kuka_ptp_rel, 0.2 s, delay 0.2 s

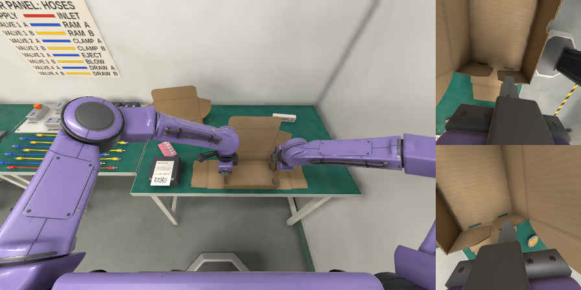R joints 114 50 36 114 -107 -50 1, 523 -252 75, 42 0 -91, 91 -1 42, 0. L joints 105 3 54 87 -52 -67 1, 464 -27 83, 1 0 -100, -100 1 -1, 0. Torso joints 770. Base. Head 0 52. Camera 122 1 699, 62 0 -79, 0 -100 0

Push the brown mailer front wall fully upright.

R: PTP_REL {A1 -0.02, A2 -0.04, A3 0.01, A4 -0.07, A5 0.07, A6 0.03, A7 -0.07}
L: PTP_REL {A1 1.63, A2 -0.75, A3 -1.40, A4 1.11, A5 -3.94, A6 2.77, A7 2.43}
L: GRIP(15.0)
